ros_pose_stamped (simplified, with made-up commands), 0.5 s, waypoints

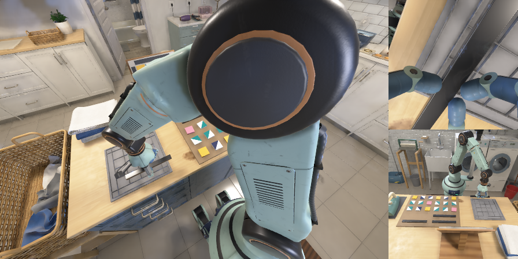R 320 242 68, 1 -1 -100, 100 0 1, 18, tips 0 -21 133, 11 10 130, -11 10 130. Base. Camera 41 175 601, 53 -29 -79, -48 -88 0
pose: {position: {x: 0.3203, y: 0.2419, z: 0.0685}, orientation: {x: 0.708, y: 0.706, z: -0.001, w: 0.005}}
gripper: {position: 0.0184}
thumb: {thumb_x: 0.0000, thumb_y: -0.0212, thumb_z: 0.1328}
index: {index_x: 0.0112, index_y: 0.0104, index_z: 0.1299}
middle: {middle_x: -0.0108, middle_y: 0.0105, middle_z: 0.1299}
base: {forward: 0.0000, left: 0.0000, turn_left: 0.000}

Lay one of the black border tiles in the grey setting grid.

pose: {position: {x: 0.3006, y: 0.3007, z: 0.0403}, orientation: {x: 0.708, y: 0.706, z: 0.001, w: 0.000}}
gripper: {position: 0.0035}
thumb: {thumb_x: 0.0000, thumb_y: -0.0133, thumb_z: 0.1285}
index: {index_x: 0.0089, index_y: 0.0052, index_z: 0.1266}
middle: {middle_x: -0.0086, middle_y: 0.0052, middle_z: 0.1267}
